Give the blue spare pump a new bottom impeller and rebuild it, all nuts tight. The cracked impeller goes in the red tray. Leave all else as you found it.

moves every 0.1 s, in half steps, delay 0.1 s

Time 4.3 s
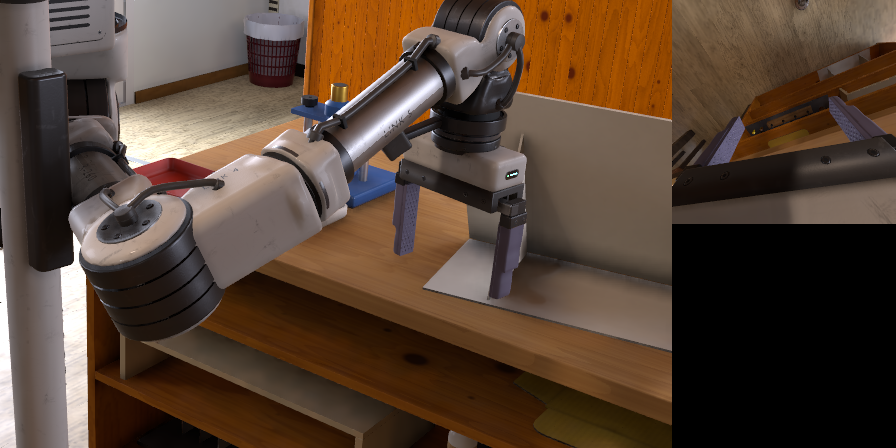C522 R542611496500600500430500571110e479590443

hold
B500501499
B501505497
B502511494
B502517490
B503521487
B504525485
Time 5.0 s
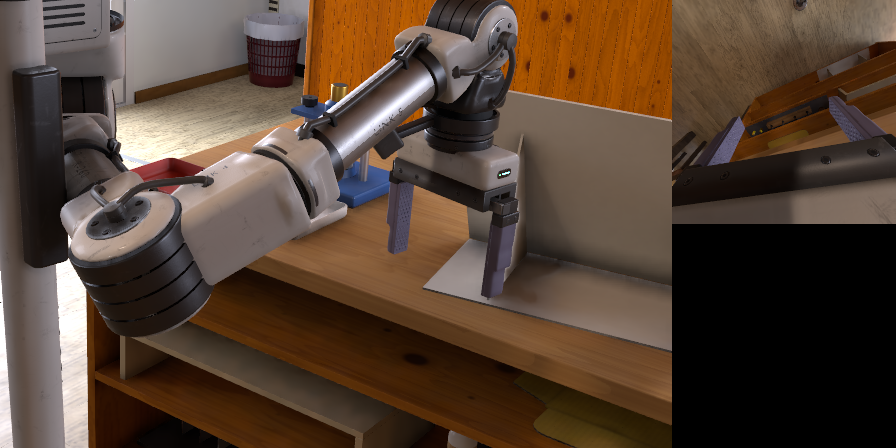C522 R539611497500600500431500573110e473590446

B504530482
B505534480
B506536478
B506538477
B506540475
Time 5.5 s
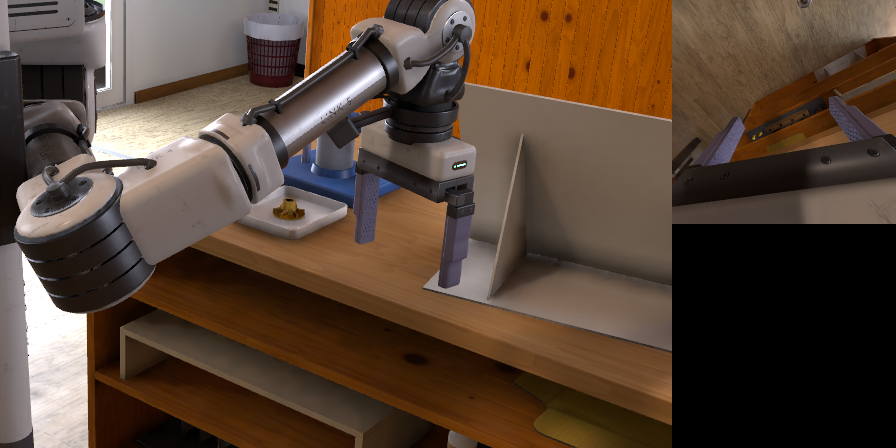C522 R529611501500600500437500578110e459590456

B506542475
B507543475
B507542475
B506541475
B506539476
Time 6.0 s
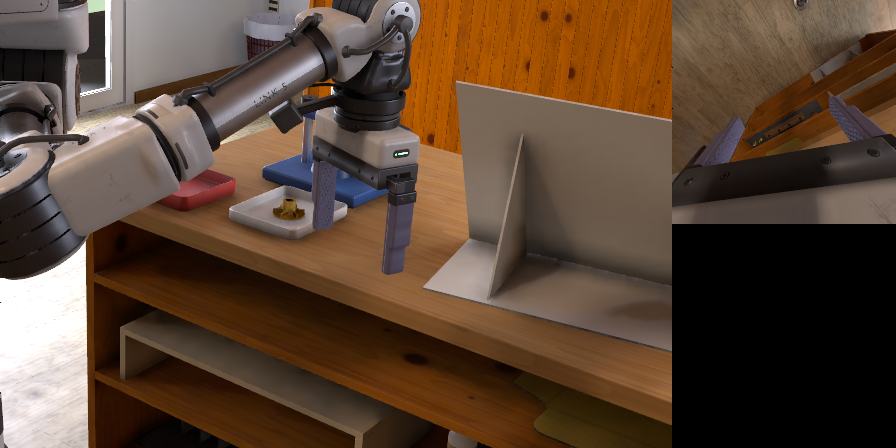C522 R517611507500600500445500583110e443590469

B506537477
B505534479
B504531481
B504527484
B504523486
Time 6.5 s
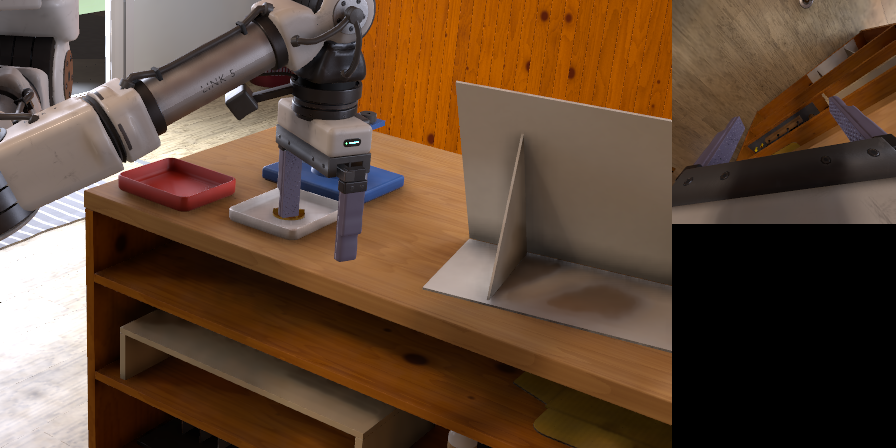C522 R508611513500600500452500588110e431590481

B503518489
B502513492
B501507496
hold
hold
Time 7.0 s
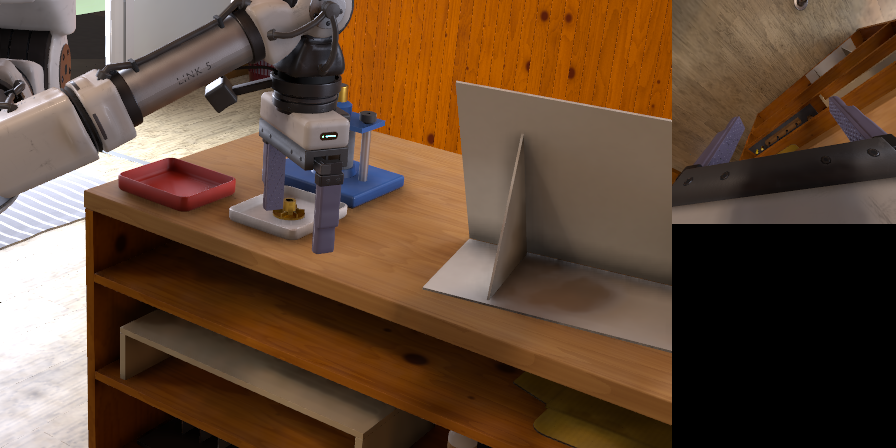C522 R504611516500600500454500589110e428590485

hold
hold
R502496516500508500460
R505492536500520500460e502446502
R510488568500534502460e504400506
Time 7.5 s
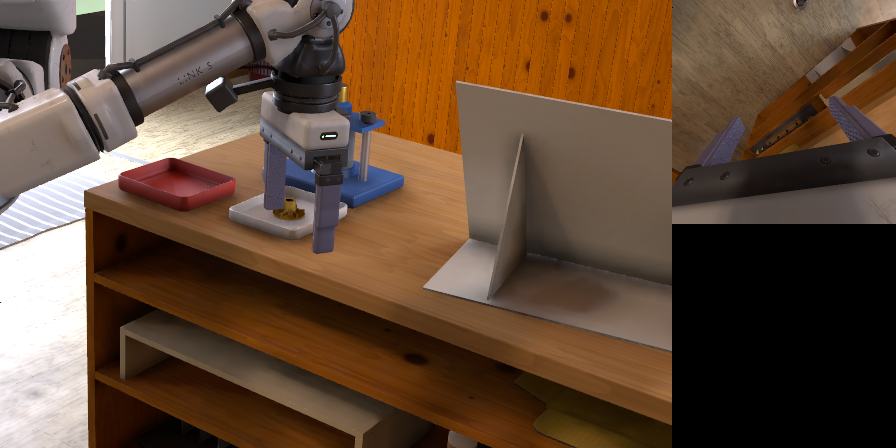C522 R505610518500600500458500591110e428586485

R513488596500544502460e518380517
R517490615500546500460e537390527
R518492623500548500461e557420530
R518492625502550500500e571442534
R518494625502550500500e579450540
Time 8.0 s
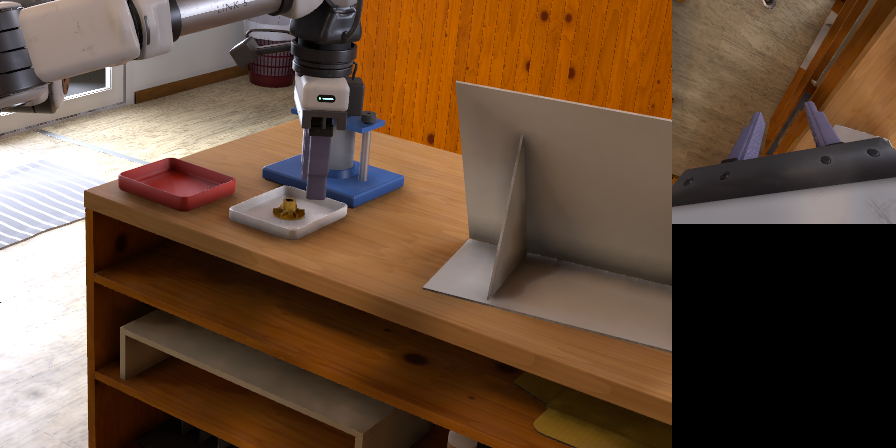C522 R509607547499600499499501600038e441560492

R518494625500548500500e591476541
R518494625500548498500e597486549
R518494625502548498500e600498555
R518494625502548500500e602502563
R518496625500548500500e602508571
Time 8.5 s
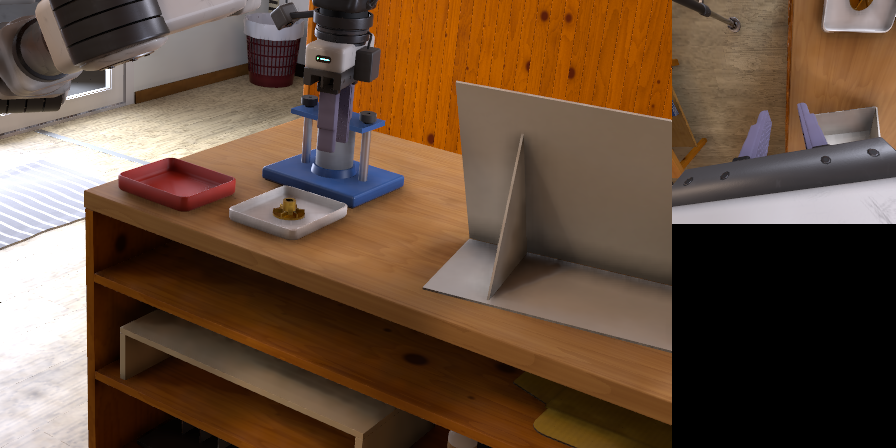C522 R514606580500600500543500590035e467556507

R520498623500548498500e594500583
R518496623500548498500e581494589
R518496623500548500500e581508596
R518498625500550500500e573506602
R520498625502550498500e555488606
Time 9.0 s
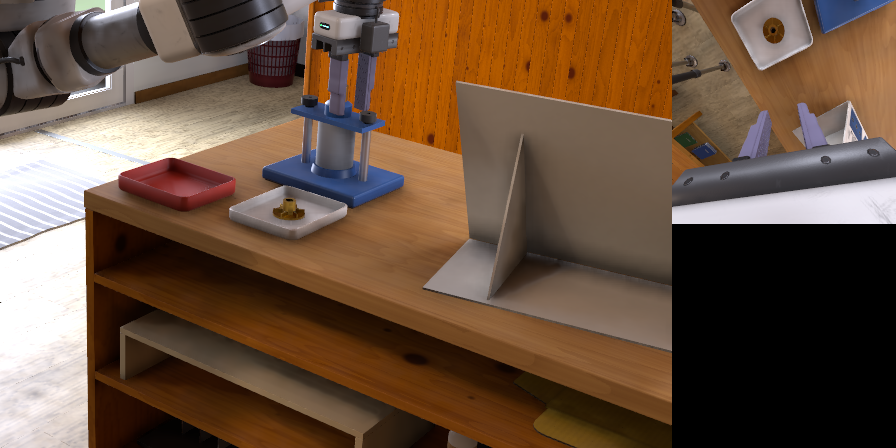C522 R518605611499600499576501565035e487556527

R518498623500548498500e541480609
R518500623500548498500e533482611
R518502619500548498500e527488611
R517504607500546498500e519494603
R514506578502538498500e510498574
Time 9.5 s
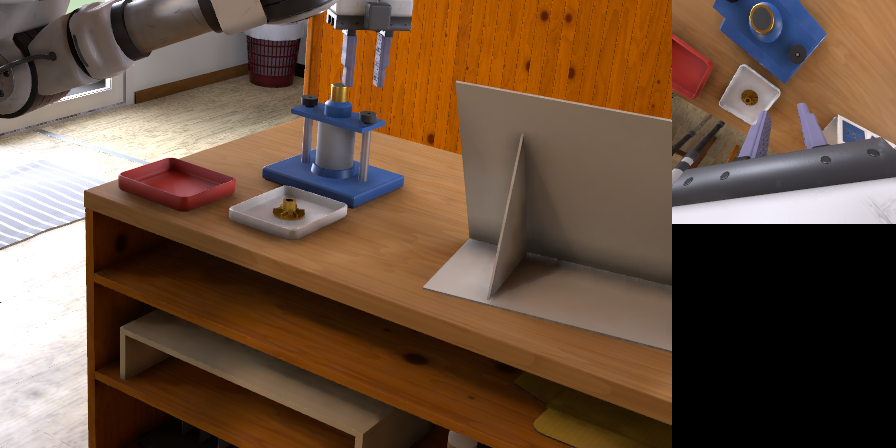C522 R523605648499600499598501521035e499553564

R511506548502526498500e505500544
R505504520502512500500e501500520
R502502506
hold
R500498498500500498500
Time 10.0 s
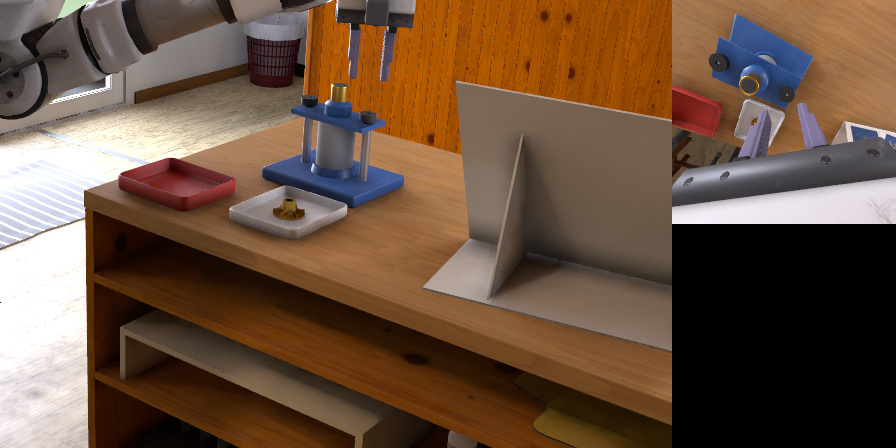C522 R525606657499600500600501505035e500553570

hold
hold
R506514502500506500500
R508532506500510502500
R506556506
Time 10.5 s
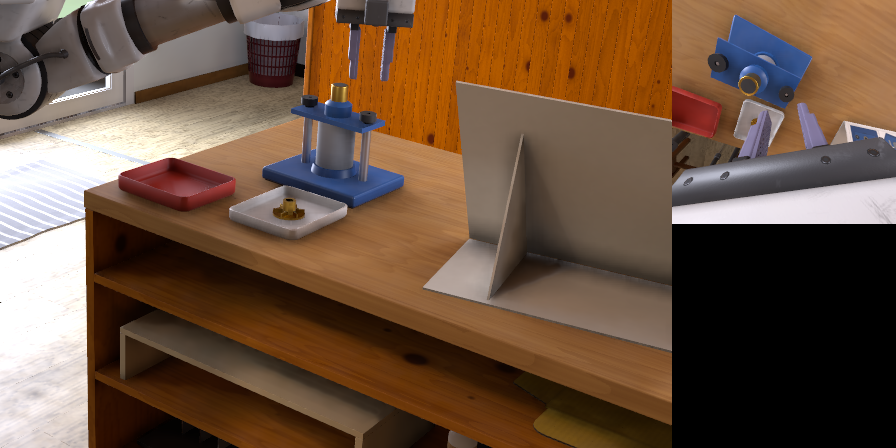C522 R526608657500600500600500502035e501554570

R504570504500502500500
R500560502
R500540500500500500477e504512498
R500520500
R500508500
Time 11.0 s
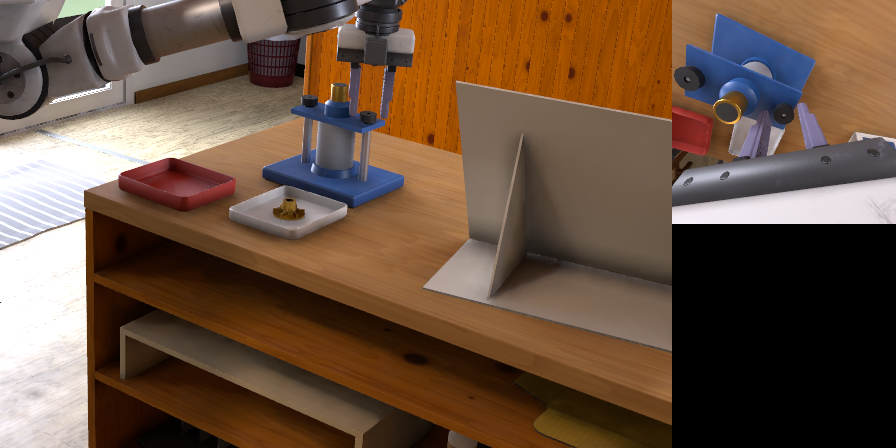C522 R526622658499600500600501500035e503559571

hold
hold
hold
hold
hold
R500500500502454500500
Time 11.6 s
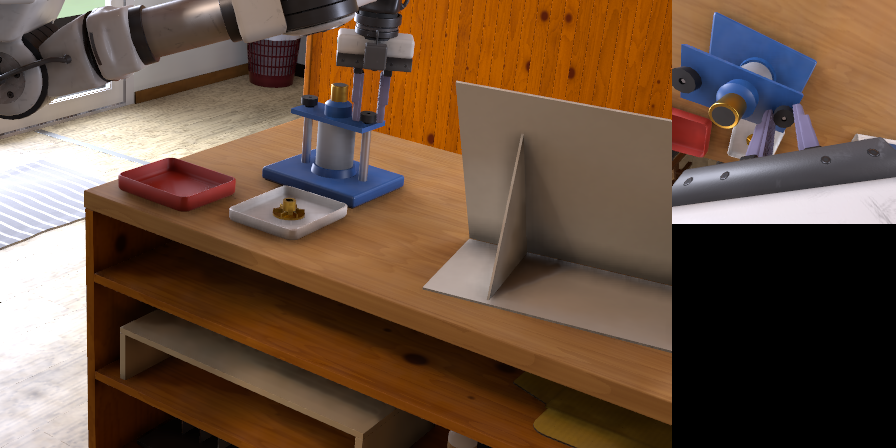C522 R526623658499600500600501500024e503560571

R500500500502406500500e506518496
R500500500502390500500
R502500500502390500500e506522496
R502500500502388500500
R502500500502388500500e506522498
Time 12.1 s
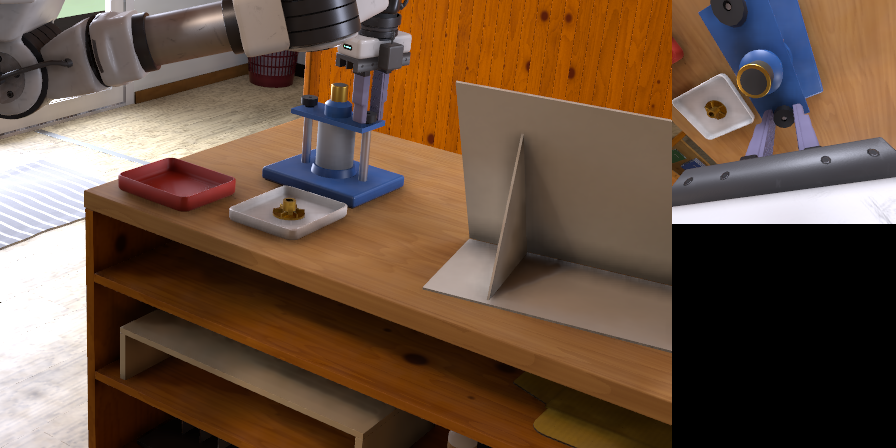C522 R526623658500600499556501583024e505566570

R502500500504388500500
R502500500504388500500e504516496
R502500500502388500500
R502500500502390500500e504518500
R502500502502390500500e502514498
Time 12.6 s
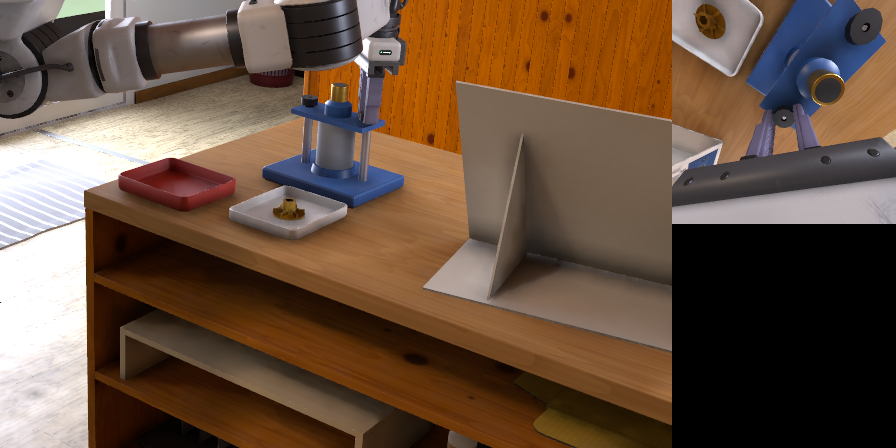C522 R526623658500600499456501590024e506571570

R502500502504388500500
R502498502504388502500e502514496
R502498502502388502500
R502498502502388500500e502514498
R502498502502388500500
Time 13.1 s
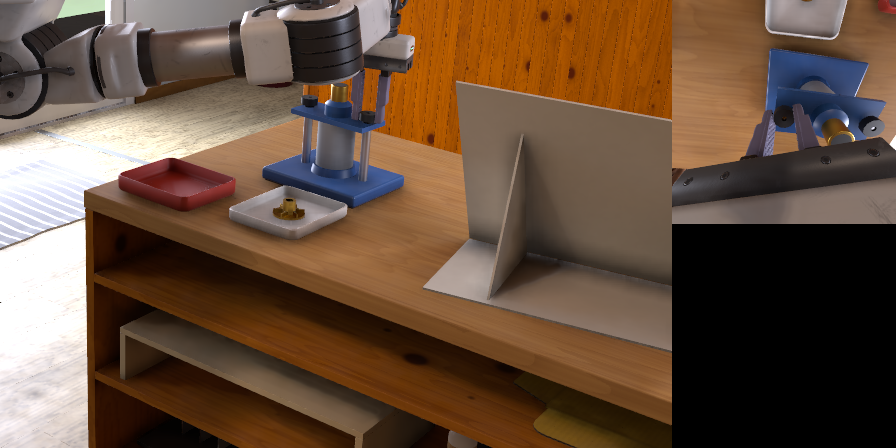C522 R526623658500600500400500506024e506574570

R502498502502388502500e502512502
R502498502502388502500
R502498502502390500500e502510502
R500498502502390500500e500504498
R500498502502388500500
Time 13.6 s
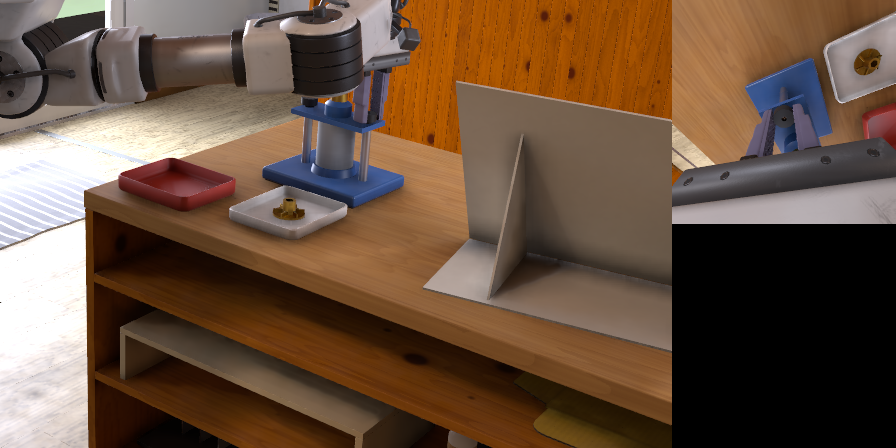C522 R526623658500600499437500423024e507577570

R500498502502388500500e502512502
R500498502502388500500e500504498
R500498502502388502500
R500498500502388502500e500508498
R500498500504388500500
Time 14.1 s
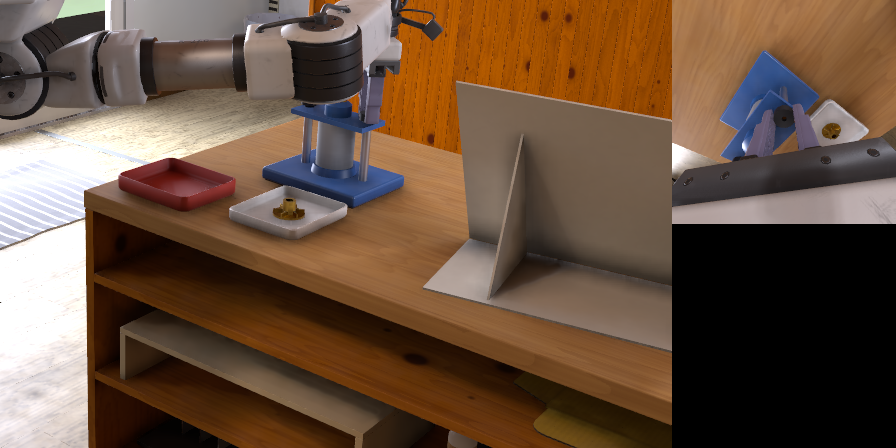C522 R526623658500600499546499411024e507579571

R500498500504388500500e502508500
R500498500502396502511
R500498500502438502500
R502498500502480502500
hold
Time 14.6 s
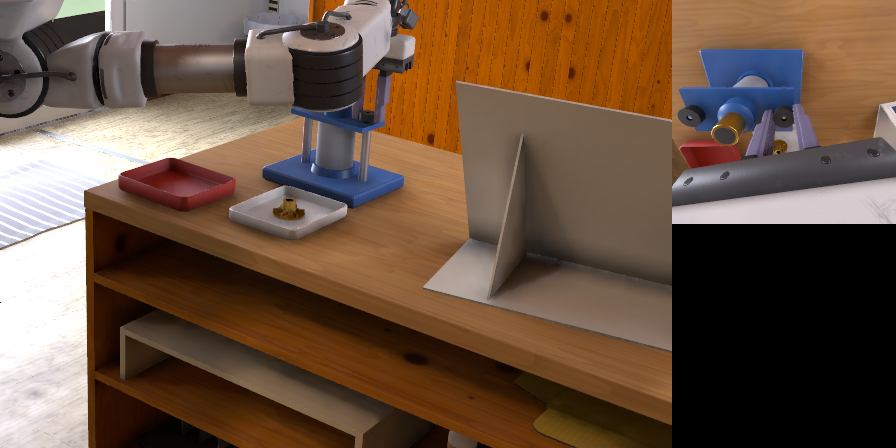C522 R526623658500600500592500462024e507581571

hold
hold
R498502500
hold
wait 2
R500500500498550500500e498490498
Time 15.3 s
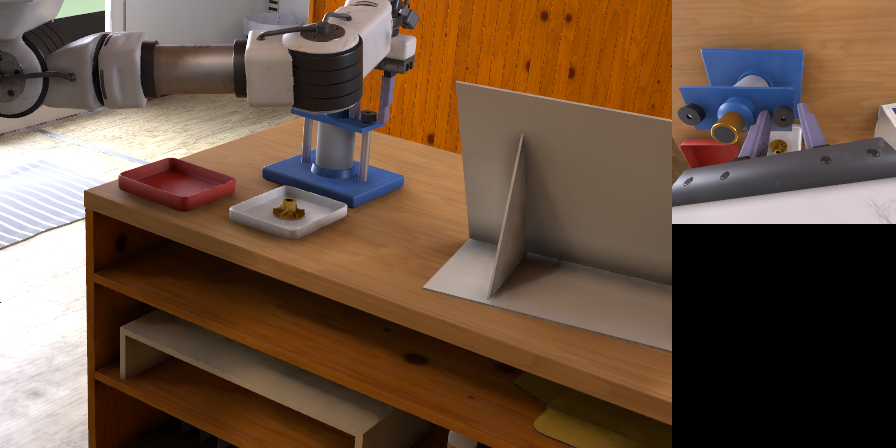C522 R526623658500600500592501462035e507582571

R500500500498600500500
R500500500498618500500e500492502
R500500500500618500500
R500500500500618500500e498486496
R500500500498618500500
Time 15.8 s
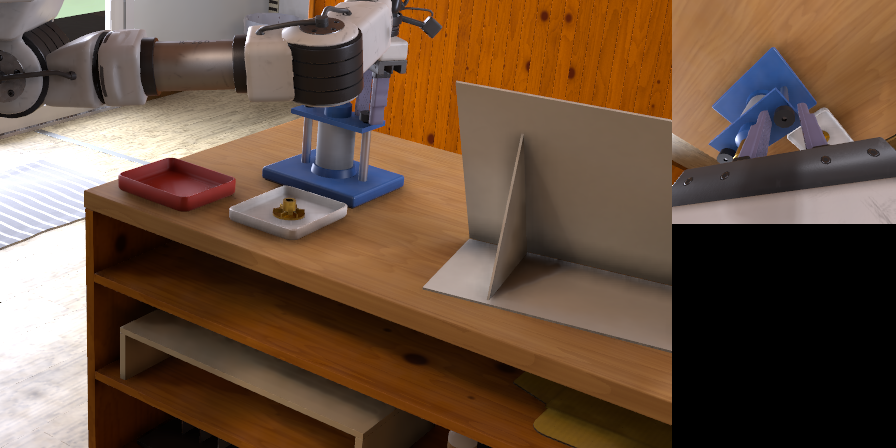C522 R526623658500600501525501403035e507579570

R500498500498618500500
R500500500498618500500e500492502
R500500500498618500500
R500500500500620500500e498486498
R500500500500620500500
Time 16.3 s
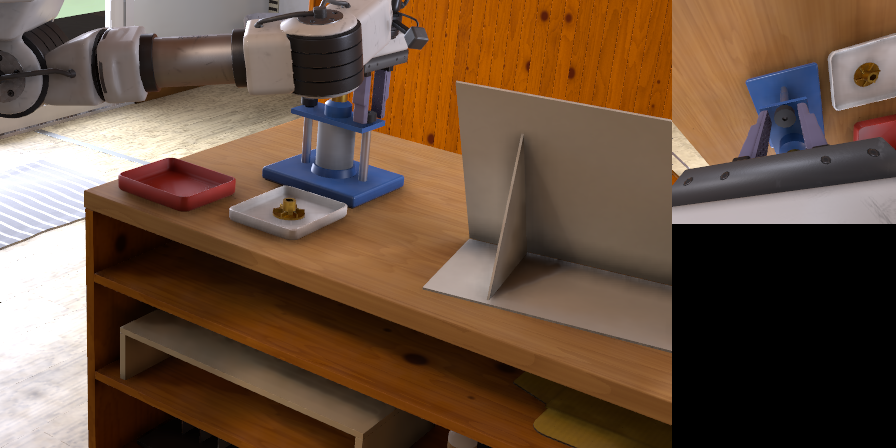C522 R526622658500600500424500435035e507577570

R500498500500618500500e498486498
R500500500498618500500
R500500500498618500500e498486502
R500500500500618500500e496482496
R500500500500618500500
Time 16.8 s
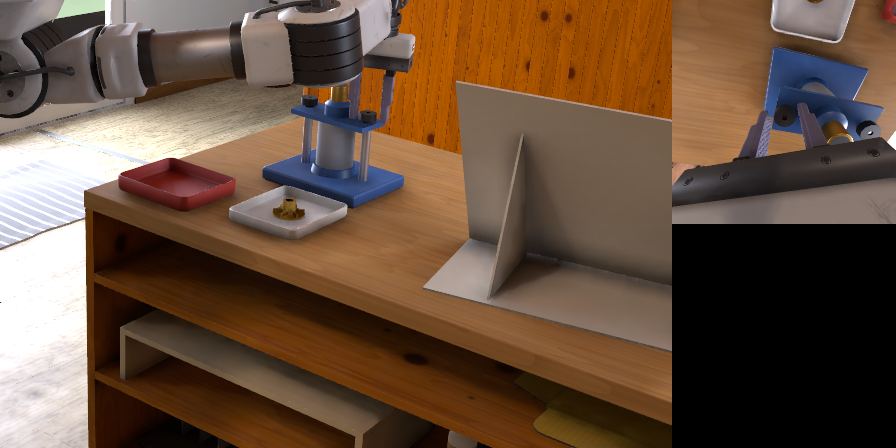C522 R526622658500600500409500540035e506573570

R500500500500618502500e496482498
R500500500500620502500
R500500500498620500500
R498500500498618500500e496482500
R500500500498618500500
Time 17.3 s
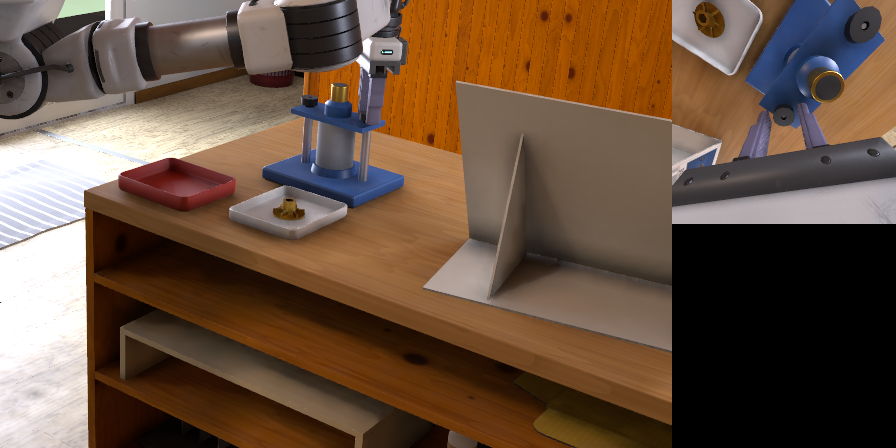C522 R526622658500600500497500600035e505568570

R500500500500610500477e496482500
R500500500500568500500
R500500500500524500500
hold
hold
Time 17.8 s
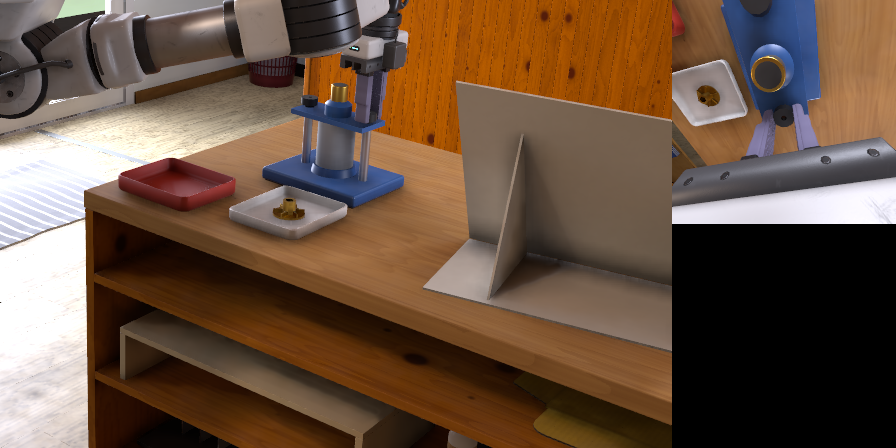C522 R526622658500600500557500582023e505566570

hold
R500500500500492500490
R500500500502450500500e502506500
R500500502502406500500
R500500502502386500500e504518500
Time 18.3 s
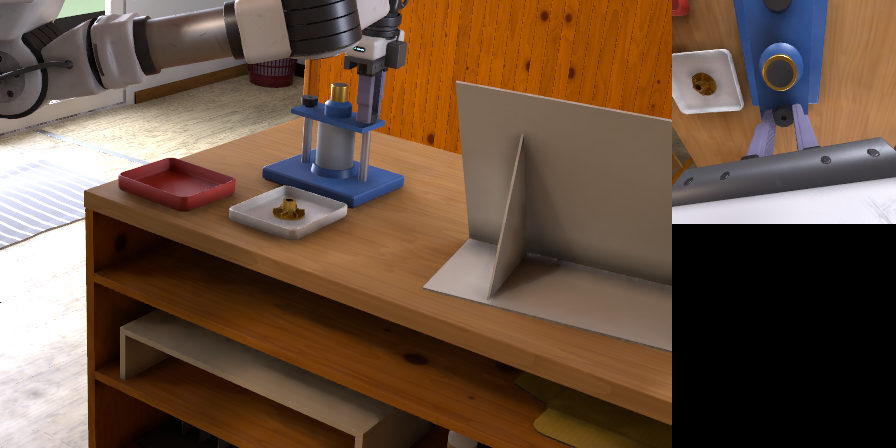C522 R526622658500600500524500597023e505568570

R500500502502382500500
R500500500502380500500e504520498
R500500500504380500500
R500500500504382502500e504516498
R500500500502382502500
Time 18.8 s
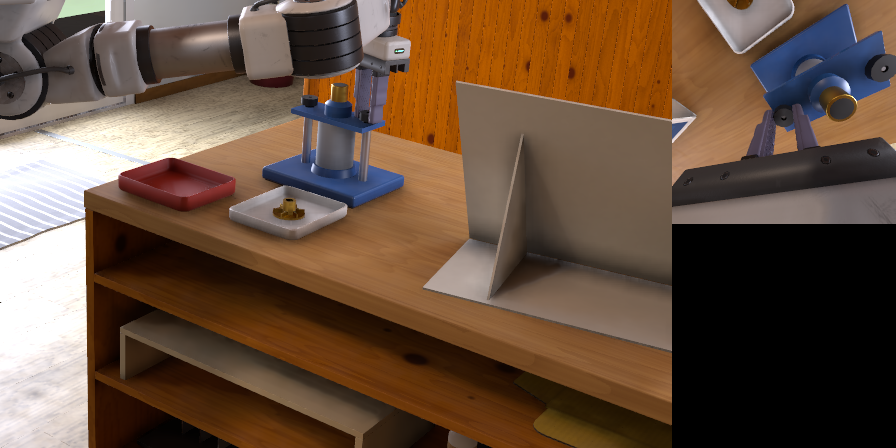C522 R526622658500600500431501572023e506572570

R500500500502382502500e502514498
R500500500502382502500
R502500500502382502500e502514500
R502500500502382502500
R502500500502382502500e502512500
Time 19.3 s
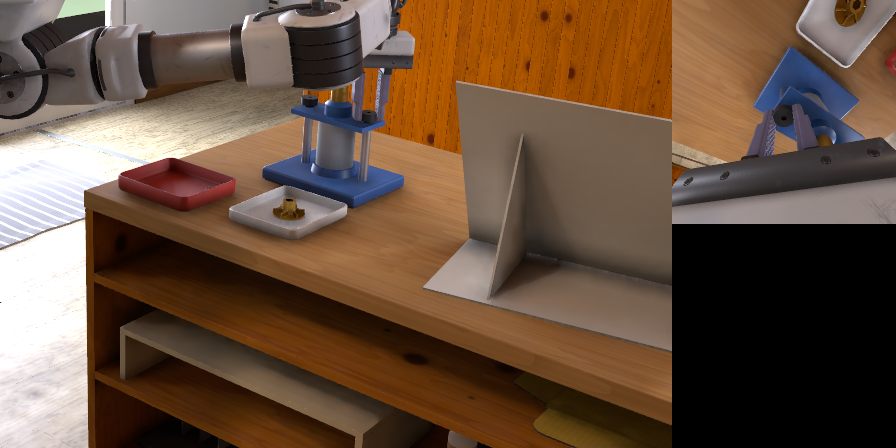C522 R526622658500600500409500459023e507576570

R502500500502380502500
R502500500502380502500e502512502
R502500500502382502500
R502500500502382500500e500504498
R502500500502382500500
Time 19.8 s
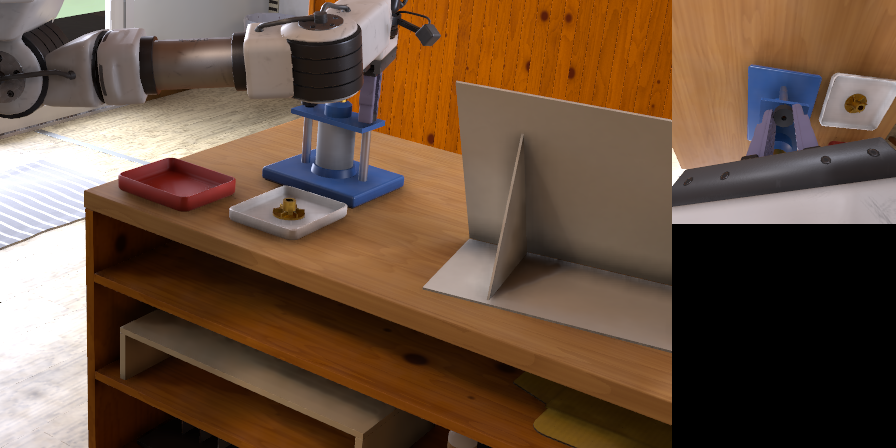C522 R526622658500600500497500400023e507579570

R502500500502382500500e500506498
R502500500502382500500
R502500502502382500500e502512502
R502500502502390502512
R502500502502430502500e500502500
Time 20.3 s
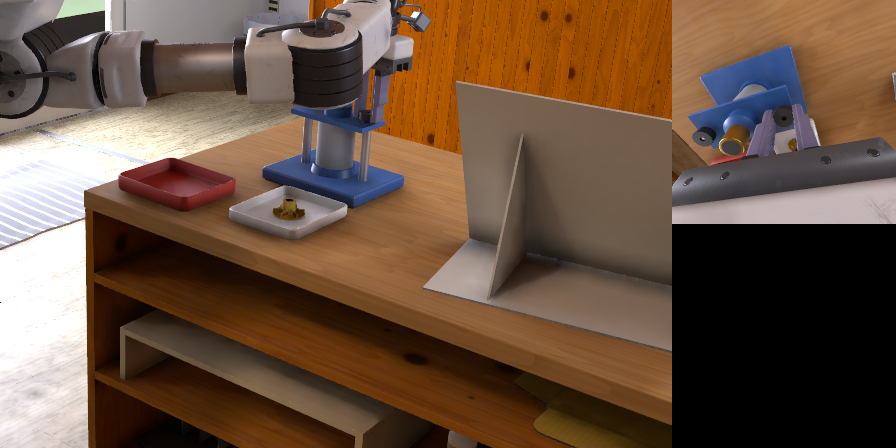C522 R526622658500600499587499451023e507581571

R502500500502472502500
hold
R500500500502500500500
hold
hold
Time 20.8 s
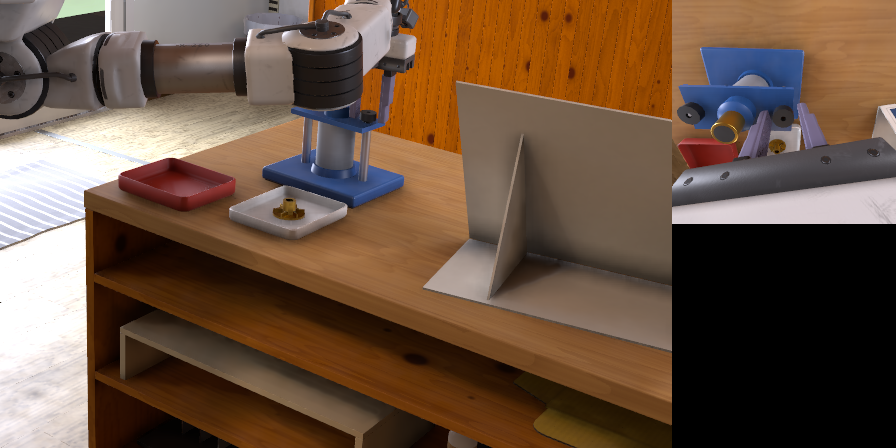C522 R526622658500600500593500463035e507581571

hold
hold
R500500500500550500500
R500500500498600500500e500496502
R500500500498618500500e498486498
R500500500500618500500
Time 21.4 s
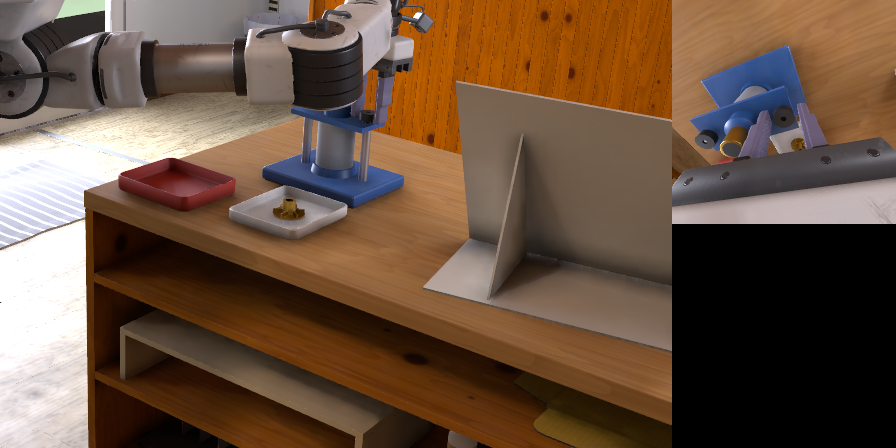C522 R526622658500600500556500417035e507580571

R500500500500618500500e500494500
R500500502500618500500
R500500500498618500500e498488498
R500500500498618502500
R500498500500620500500e498486498
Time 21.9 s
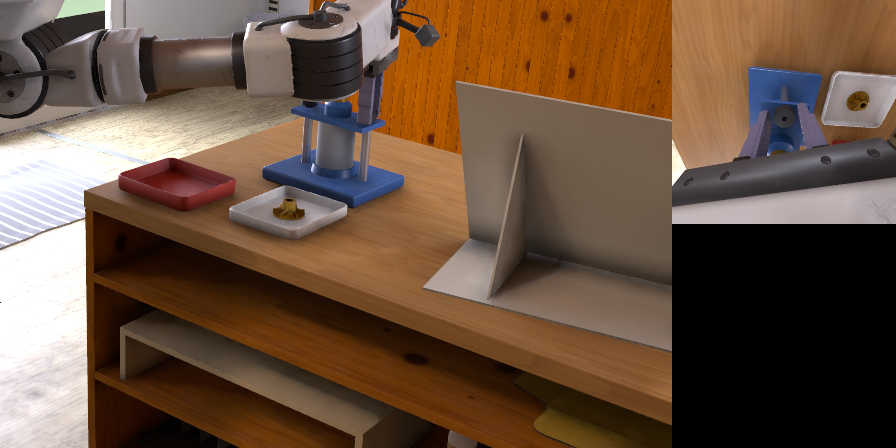C522 R526622658500600500450500413035e507578570

R500500500500620500500
R500500500498618500500e498488500
R500500500498618502500
R500500500498618500500e498486500
R500500500500618500500
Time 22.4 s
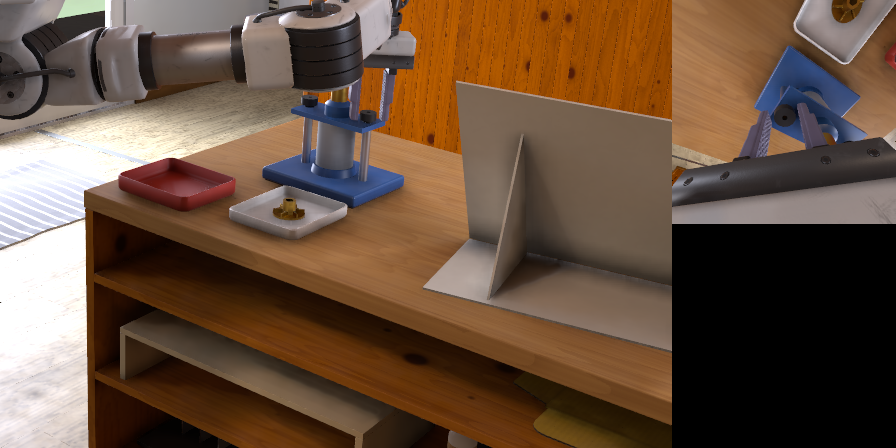C522 R526622658500600500400500507035e507575570

R498500500500618500500e498484500
R500500500500618500500
R500500500498620500500e496482500
R500500500498620500500
R500500500500618500500e496480500
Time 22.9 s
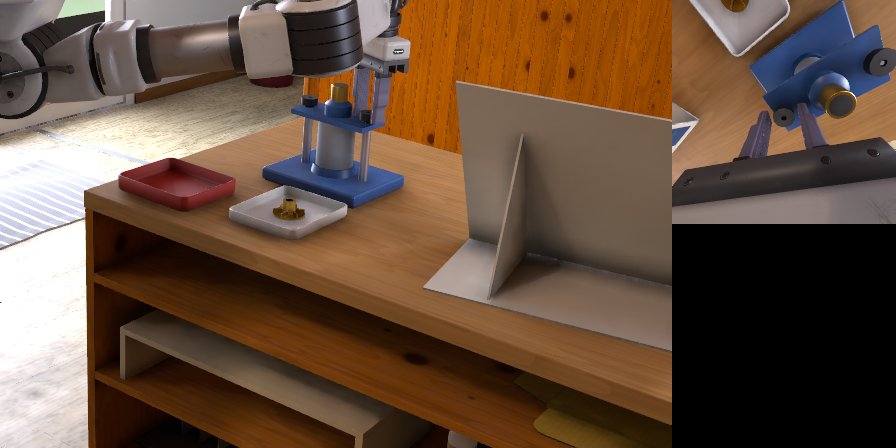C522 R526622658500600500463500593035e506571570

R500500500500618500500
R500500500500618500500e496480500
R500500500500610500477
R500500498500570500500
R500500500
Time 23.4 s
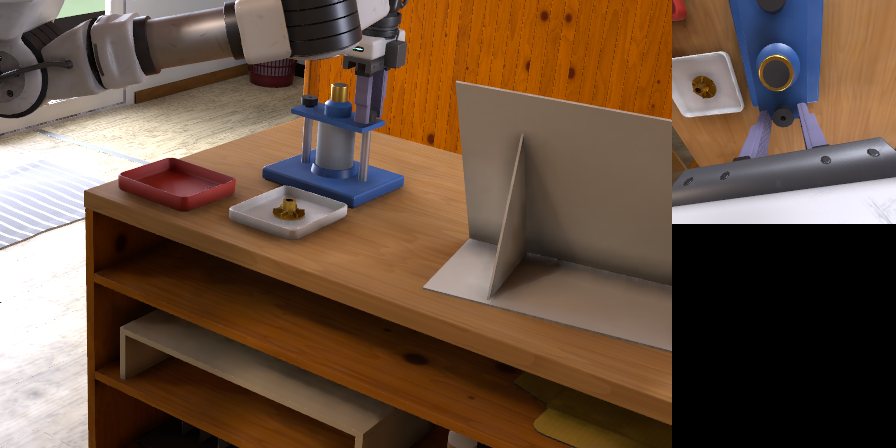C522 R526622658500600500555500583035e505566570

hold
hold
R500500502500500500500
R500500502500492500490
R500500502500450500490e500502502
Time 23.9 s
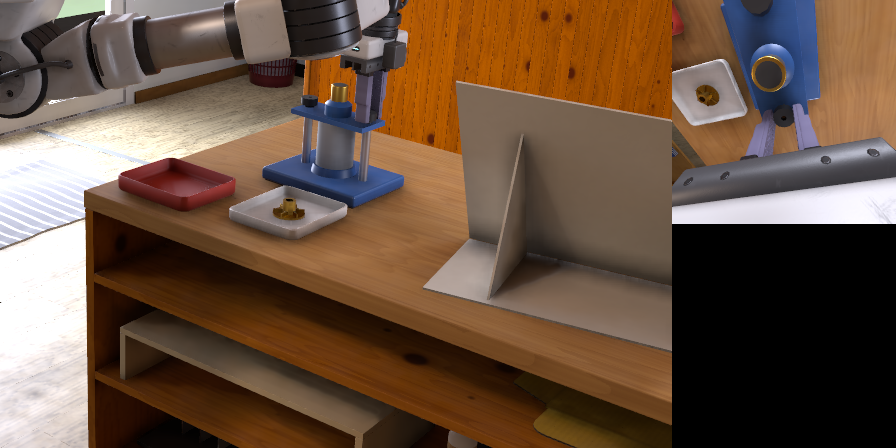C522 R526622658500600500555500584024e505567570

R500498500500406500500
R500498500502384500500e504518498
R500498500502380500500
R500498502502382500500e504518500
R500498502502382500500
